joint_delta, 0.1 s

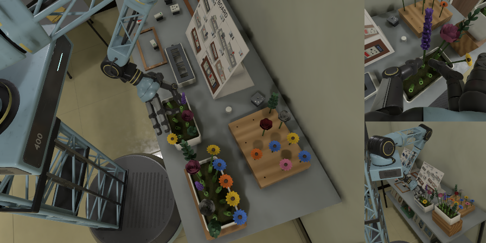R joints -41 86 21 123 62 -79 101, 379 256 156, 69 -28 -67, -30 -95 9, 12, tips 0 -18 175, 30 123 159, 0 17 178, -30 123 158. Torso joints 885. Camera 568 -251 1094, -16 42 -90, 99 4 -16

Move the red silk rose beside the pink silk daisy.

R487486524521527484506501i500501498m500499500r500502499
